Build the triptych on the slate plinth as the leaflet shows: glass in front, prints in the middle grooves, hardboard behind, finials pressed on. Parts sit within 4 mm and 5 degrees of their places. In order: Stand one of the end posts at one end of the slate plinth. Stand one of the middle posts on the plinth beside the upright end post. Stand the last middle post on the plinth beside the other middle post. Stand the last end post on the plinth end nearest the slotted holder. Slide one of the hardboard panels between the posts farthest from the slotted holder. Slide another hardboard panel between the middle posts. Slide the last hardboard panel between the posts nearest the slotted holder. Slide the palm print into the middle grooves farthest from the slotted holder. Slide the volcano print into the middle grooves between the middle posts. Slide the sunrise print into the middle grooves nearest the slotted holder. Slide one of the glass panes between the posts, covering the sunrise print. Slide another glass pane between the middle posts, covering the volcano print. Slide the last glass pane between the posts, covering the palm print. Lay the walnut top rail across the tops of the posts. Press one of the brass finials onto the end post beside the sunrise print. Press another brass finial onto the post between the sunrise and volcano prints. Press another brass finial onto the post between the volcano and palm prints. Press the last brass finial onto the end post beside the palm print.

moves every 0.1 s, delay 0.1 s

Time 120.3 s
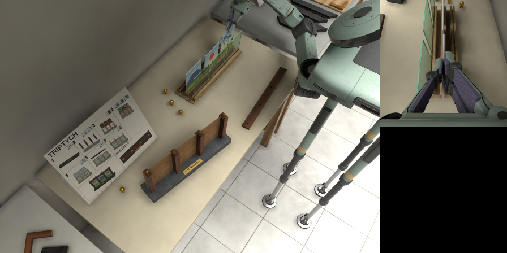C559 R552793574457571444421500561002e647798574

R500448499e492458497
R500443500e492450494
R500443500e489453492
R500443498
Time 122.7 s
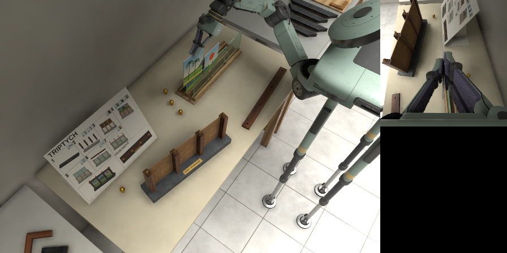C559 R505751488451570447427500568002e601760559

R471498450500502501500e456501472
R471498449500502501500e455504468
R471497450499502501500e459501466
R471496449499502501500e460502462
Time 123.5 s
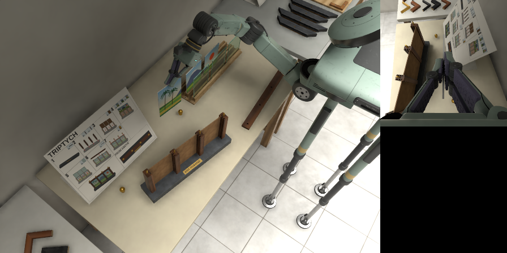C559 R482748447448569450430500571002e568759531

R475495447e476500448
R477495448499503501500e481498446
R479495446e486494443
R484494445500503501500e493492444
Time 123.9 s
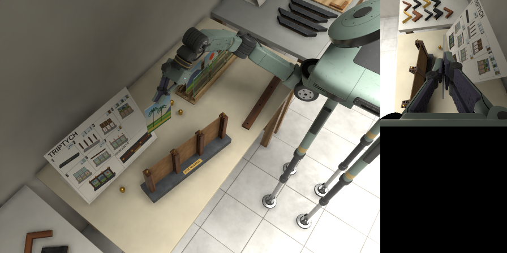C559 R473746425447568450432500573002e558759509

R489492444500502502500e494495440
R497493444500502502500e498496445
R506495447499502501500
R516497455499502501500
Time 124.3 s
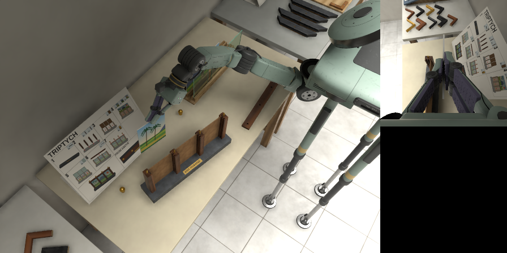C559 R469744402445568452434500575002e555756485

R522500464500502501500e500503483
R518506480e496509496
R511511490e494511503
R504512498
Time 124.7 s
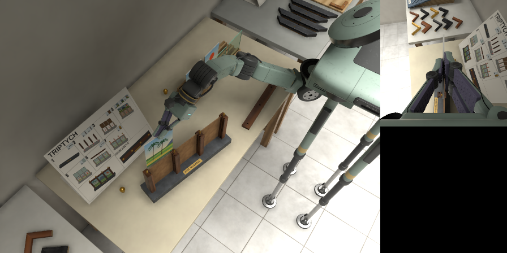C559 R477745389443567453435499576002e556757477

R501508499
R500505499
hold
hold
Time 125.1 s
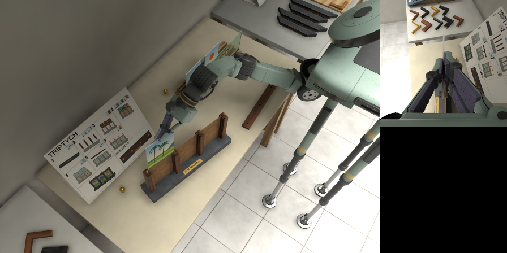C559 R477748389443567452435499576002e554759478

hold
hold
R499502500499500500500
R498504500
R498506500
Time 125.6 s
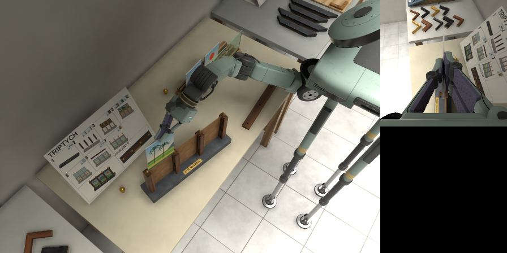C559 R477748389443567452435500576002e554759479

R499505500
R501504501
R502503502
R502503501
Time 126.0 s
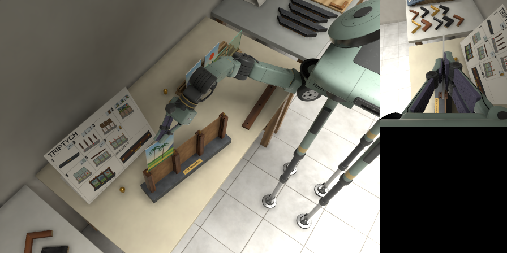C559 R477750389443567452435500576002e553761480

R500505500
R500506500
R500506500
R500504500
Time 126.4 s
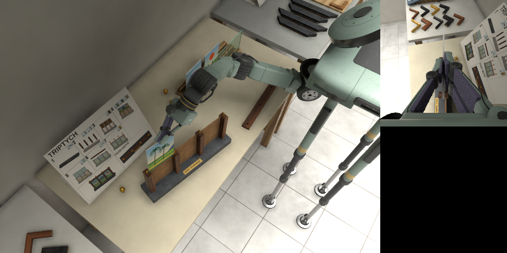C559 R477752389443567452435500576002e553762481

hold
hold
hold
R498505499501500499500
R497513497502500497500
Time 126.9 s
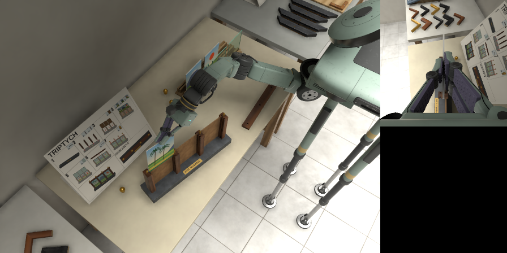C559 R477753389443567452435500576002e552763482

R495526496503500497500
R495536496503500497500
R497542498
R499544499
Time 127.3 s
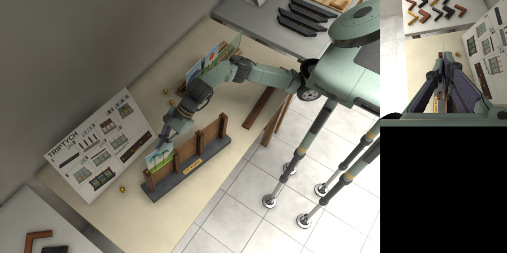C559 R475764388446571455435500576002e551766481

R500542500
R500538500500500499500
R500529500
R500521500
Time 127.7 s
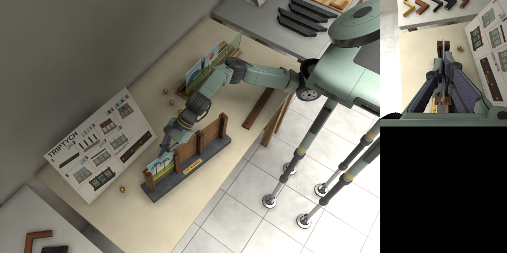C559 R475781388446571455436500576002e548775486

R500511500
R500506500
hold
hold
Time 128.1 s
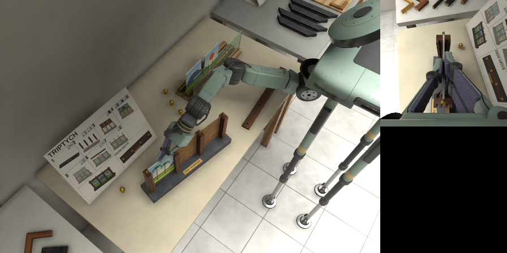C559 R475785387447571455435500576002e547778488

hold
R501500500500500500510
R500500500500500500507
hold
hold
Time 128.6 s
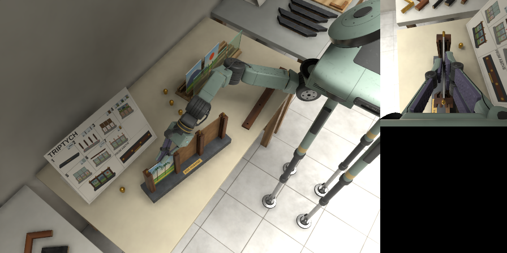C559 R475786387447571455435500576008e547778488

R501499500
R501495500
R501489502
R502482509501500500500e501493499
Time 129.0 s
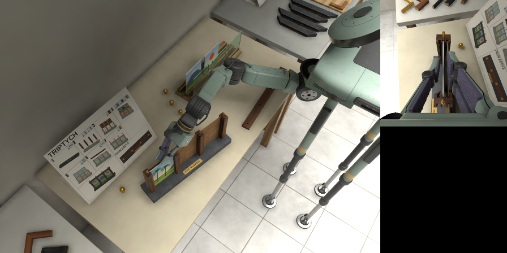C559 R475785388447571455435500576013e547778488

R504478518502500499507
R507480532503499499500
R509485543503499498500
R511488551504499498500
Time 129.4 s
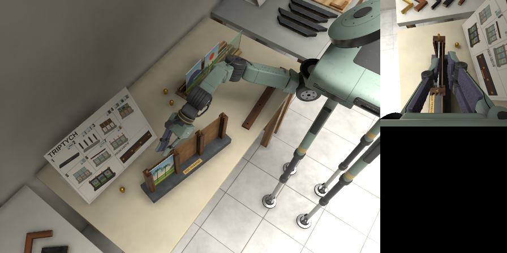C559 R477777394447573456435499576017e548774491

R512488552505499497500
R513487551505499497500
R513486550504499497500
R513487551504498497500
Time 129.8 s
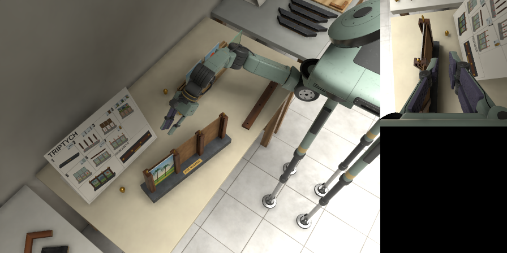C559 R482772415450577460434496575020e552772507

R514487551504498497500e511498529
R514487551504498497500
R514488551504498496500
R514490552504498496500
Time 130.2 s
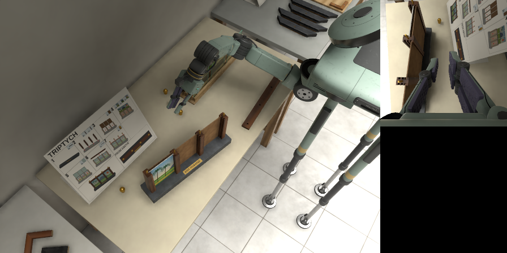C559 R488766436453580463432495573020e557771520

R515492553503497496500
R515496552503497496500
R515499553503497496500e515507527
R515503552503497496500e521503530
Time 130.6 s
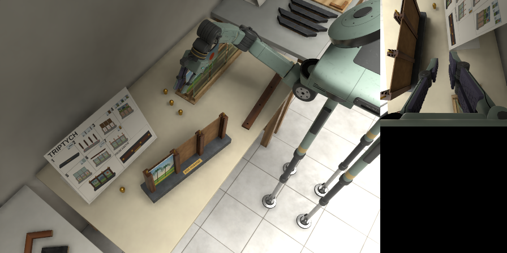C559 R494763457459584464429495571020e564770531

R514507553502497497500e526501533
R514512552502497497500e530500534
R513516550502496497500e530503532
R512521549502496496500e528508529
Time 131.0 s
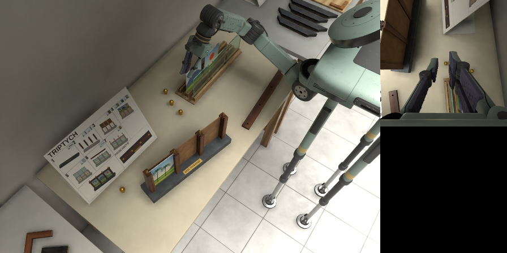C559 R500765479463586465426496568020e573772545

R511524546501497497500e530507527
R510529546500497497500e529513526
R509531545500497497500e523520522
R507533541500497498500
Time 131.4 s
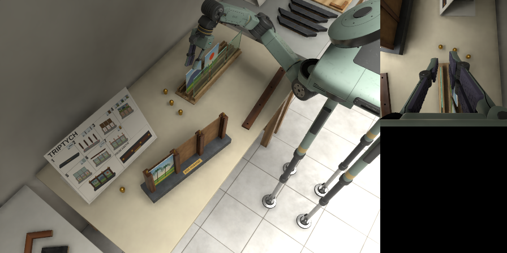C559 R505775498468588465423498564020e586775557

R505532536501497498500
R504526528
R503518519500499499500
R501509509
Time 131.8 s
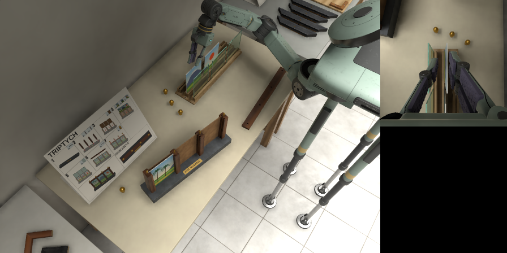C559 R507787513472589464421500561020e593785563

hold
hold
hold
R500504500
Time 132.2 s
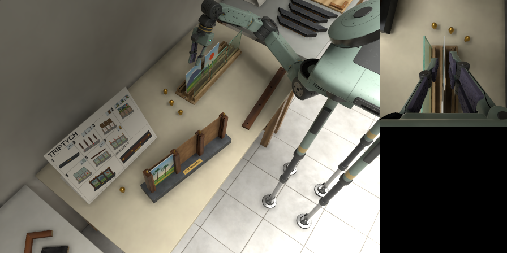C559 R507790515472589464420500560020e594787564

R500510499
R500516499501500499500
R500518499
R500515499
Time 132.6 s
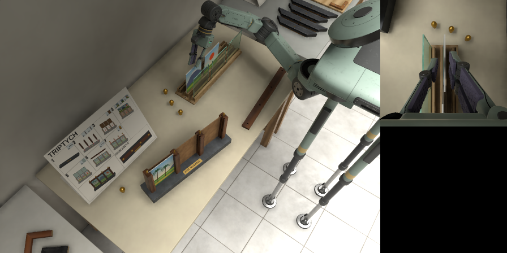C559 R507793515472589464420500561020e594789564

R500509500
R500504500
hold
hold
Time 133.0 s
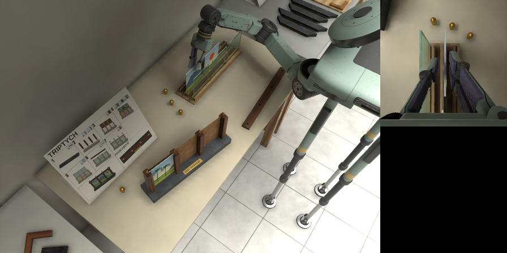C559 R507798515473589464420500560020e595791565

R500500500500500500480
hold
hold
hold
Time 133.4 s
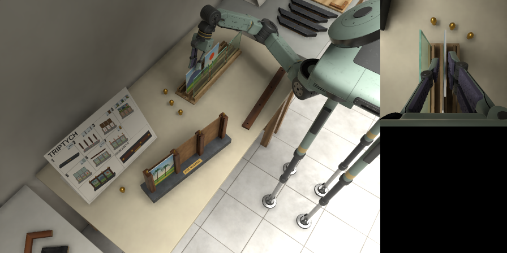C559 R507798515473589464420500560012e595791565

hold
hold
hold
hold
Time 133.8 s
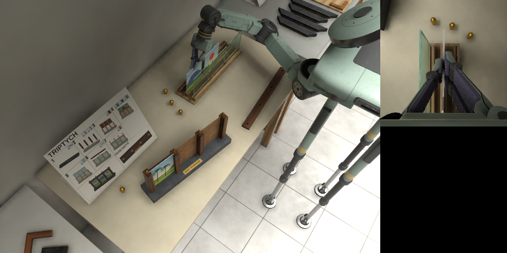C559 R507798515473589464420500560002e595791565

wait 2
R500496500
R500490500
R500480500
R500469500
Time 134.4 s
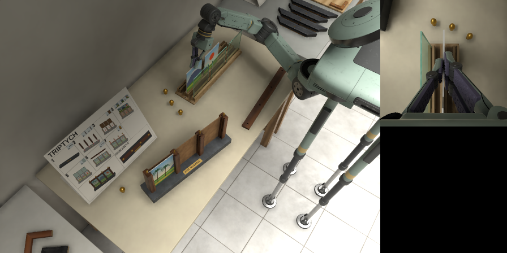C559 R507795515473589464420500561002e594790565

R501457500e500463493
R501449500e500456490
R500445500
R500444499
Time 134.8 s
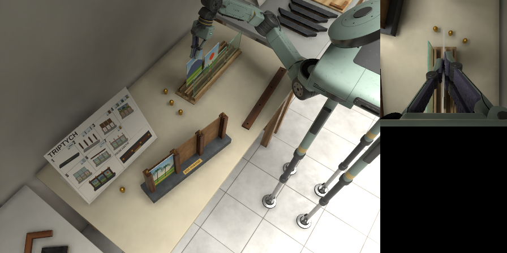C559 R508777515473589464420500560002e594777562

R499444499
R498445497
R494456488
R487468478501502500500
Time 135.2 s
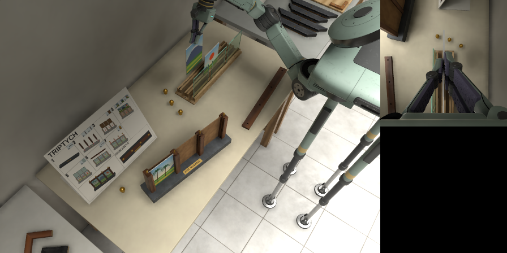C559 R507754514473589464420500560002e590761553

R480482466502503500500
R474491456501504500500e473489468
R472498451501504500500e472494467
R472500450501504500500e474494465
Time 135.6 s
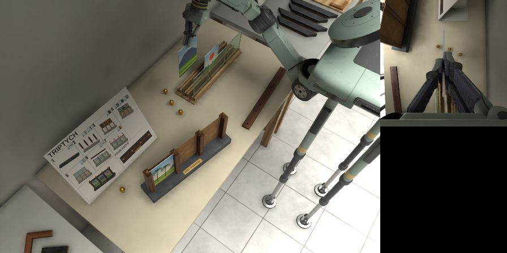C559 R498747499473590466423500563002e581753541

R474500450501503501500
R475500449500503501500
R475501448500504501500
R477502448500504501500
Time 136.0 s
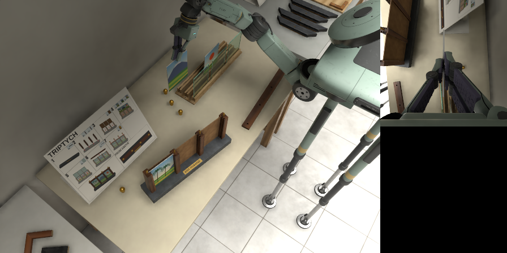C559 R488748479472591469425500567002e571750526

R480502446500503502500
R483503446499503502500
R488502445499503502500
R493502445499503502500
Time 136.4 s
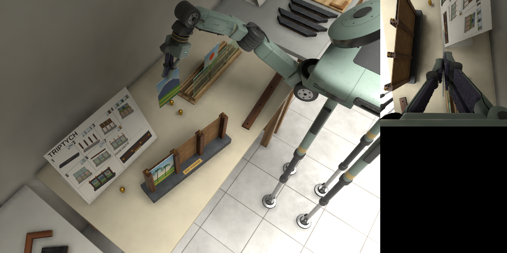C559 R480749457469590470429499570002e564748509

R501500443499503502500
R508498445498503502500e494501475
R517495448498503502500e494503481
R524493450498502502500e495503484
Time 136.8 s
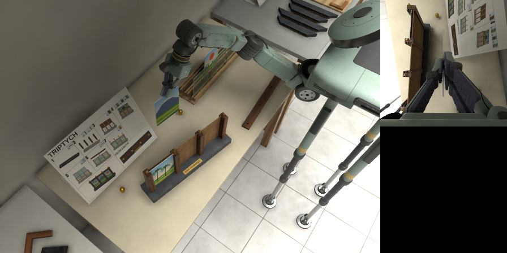C559 R481748434466589470432499573002e562748496

R531490455498502502500e499498489
R535488460498502501500e501498490
R536488466498502501500e499500491
R532492472498501500500
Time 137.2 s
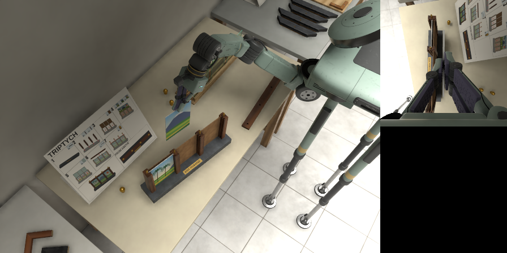C559 R494744416463587469434499575002e561748491

R522501483
R511508492499500500500
R504511498
R501509500
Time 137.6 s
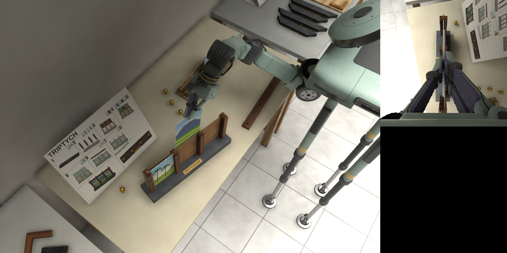C559 R502745410462586468435499576002e560748490

hold
hold
hold
R499501499
R499503499
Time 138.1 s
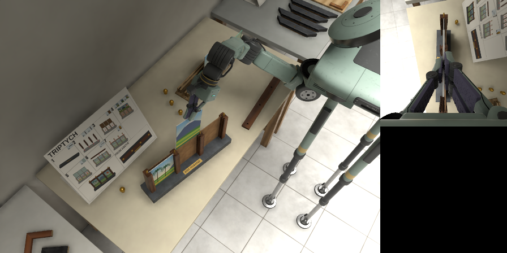C559 R502746410462587467435500576002e559750492

R498504498500500499500
R498504498
R498504499
R499505500
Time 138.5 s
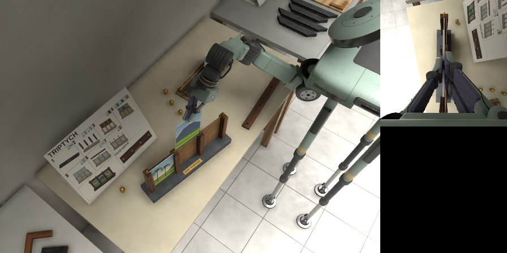C559 R501748409463587468435500576002e559750491

R500504501
R502503501
R502503502
R502505501
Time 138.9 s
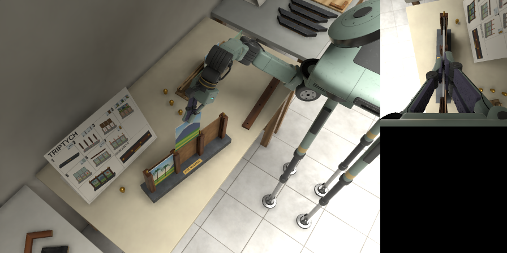C559 R501749409463587468435500576002e559751492

R501506500
R500506500
R499504500
hold
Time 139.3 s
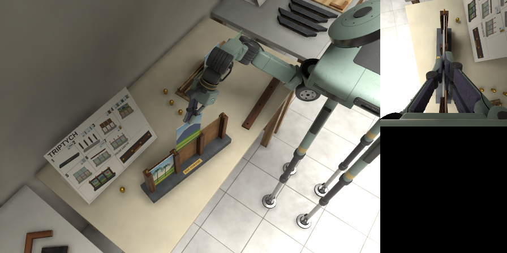C559 R502752410463587468435500576002e558752494

hold
hold
R499506499502500499500
R497515497502500498500
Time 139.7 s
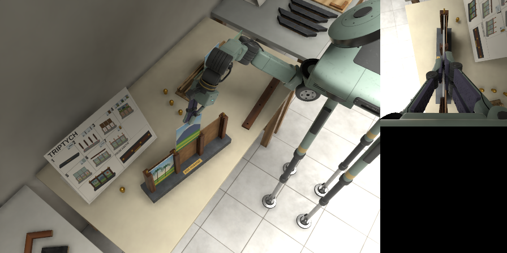C559 R502752410463587468435500576002e558753494

R496527496503500497500
R495537497503500497500
R497543498
R499545500e490526515
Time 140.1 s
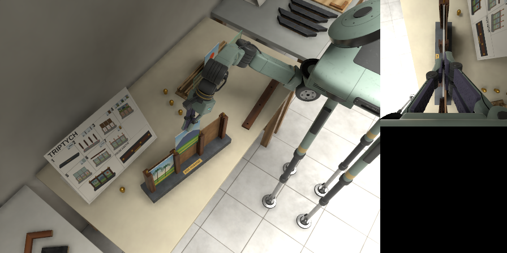C559 R500764408466590471435499576002e556756494

R500543501
R500539501
R500530500
R500522500
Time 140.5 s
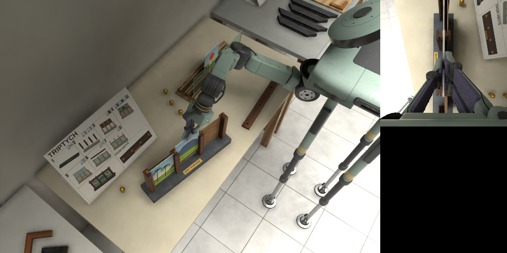C559 R500782408466590471435500576002e552766500

R500512500
R501507500
R500503500
R500501500
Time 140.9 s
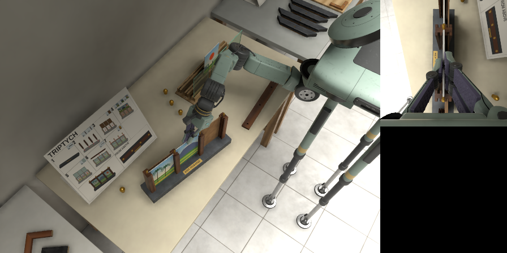C559 R500786408466590471435500576002e552769502

hold
hold
R500500500500500500510
R500500500500501500507
hold
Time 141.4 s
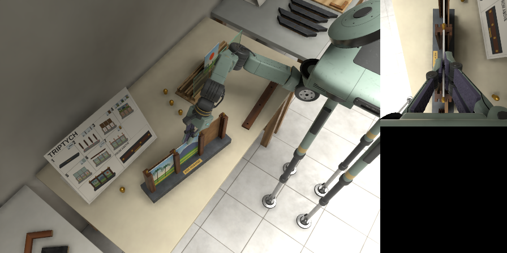C559 R500786408466590471435500576004e551769502

hold
R500498500
R500492500
R500485505500499500500
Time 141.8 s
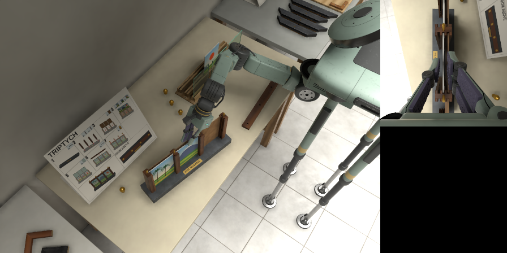C559 R500786408466590472436500577013e552769502

R500478513
R499478526500499500507
R499481539500498500500
R499486550500498500500e508504534
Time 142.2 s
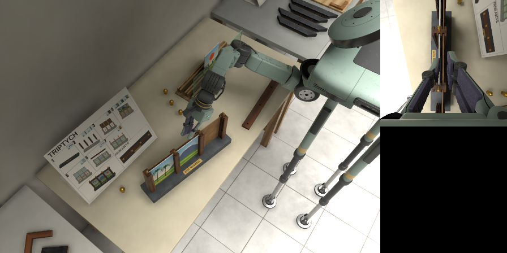C559 R500778413466590471435500576013e553766504

R501488553500498500500
R503490554500498499500
R505492554500497499500
R507493555
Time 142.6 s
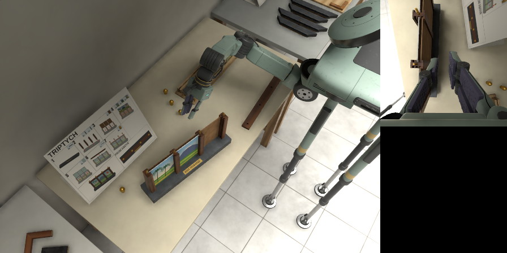C559 R500773434467589470432500574020e558767519

R508494555500498500500
R510496554500497500500
R511498554e527502538
R513500554500498499500e529502537
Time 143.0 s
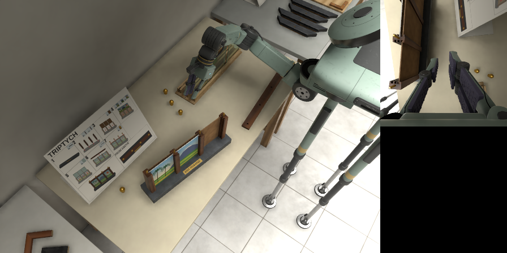C559 R504771456468589468430500571020e565771534

R514501554501498499500e530505535
R515504553500497499500e534504534
R515506552500497500500e535505532
R516507552e537504530
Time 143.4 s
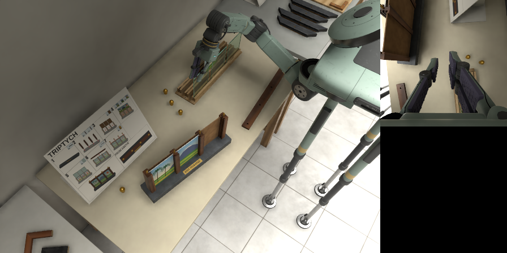C559 R509771478469589467427500569020e578772549

R516509552501498499500e538504527
R516511550500497499500e536507524
R516512551500497499500e538506522
R516513552500498500500e537508520
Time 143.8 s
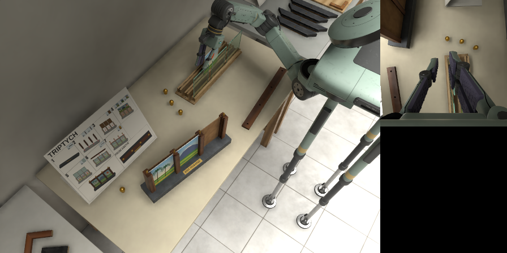C559 R516775499470589466425500566020e594775561

R516514550501498500500e534511517
R516517549500497499500e534507514
R515518551500497499500e533507512
R515517550500498500500e529510510
